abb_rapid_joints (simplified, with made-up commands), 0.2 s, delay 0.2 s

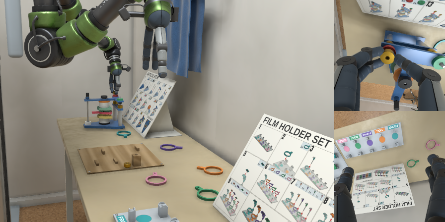R joints 38 -4 135 -35 -105 -137, 301 -469 401, 0 1 -100, 14 99 1, 126, tips 0 -75 146, 12 74 147, -12 74 147. L joints 51 34 42 26 -103 44, 444 593 169, 0 4 -100, 9 -100 -4, 15, tips 0 15 143, 12 -18 146, -12 -16 145. Torso joints 840. Base. Camera 36 -1241 481, 35 91 -22, 94 -35 3
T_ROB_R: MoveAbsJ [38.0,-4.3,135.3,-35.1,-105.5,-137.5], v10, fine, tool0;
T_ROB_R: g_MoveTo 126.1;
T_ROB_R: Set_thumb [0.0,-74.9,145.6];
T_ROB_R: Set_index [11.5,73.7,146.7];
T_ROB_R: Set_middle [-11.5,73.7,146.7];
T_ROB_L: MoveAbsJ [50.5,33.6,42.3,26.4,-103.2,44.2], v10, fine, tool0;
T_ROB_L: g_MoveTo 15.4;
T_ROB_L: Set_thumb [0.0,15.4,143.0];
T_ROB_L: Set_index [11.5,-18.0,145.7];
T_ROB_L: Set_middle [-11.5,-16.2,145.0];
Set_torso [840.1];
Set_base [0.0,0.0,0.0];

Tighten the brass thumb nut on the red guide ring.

T_ROB_R: MoveAbsJ [38.0,-4.3,135.4,-35.1,-105.5,-137.5], v10, fine, tool0;
T_ROB_R: Set_thumb [0.0,-74.8,145.6];
T_ROB_R: Set_index [11.5,73.6,146.8];
T_ROB_R: Set_middle [-11.5,73.6,146.8];
T_ROB_L: MoveAbsJ [45.3,41.2,28.2,-4.1,-107.7,-6.2], v800, fine, tool0;
T_ROB_L: g_MoveTo 0.5;
T_ROB_L: Set_thumb [0.0,-2.5,134.1];
T_ROB_L: Set_index [11.5,1.2,137.6];
T_ROB_L: Set_middle [-11.5,-1.6,139.1];
Set_base [0.1,0.1,0.0];
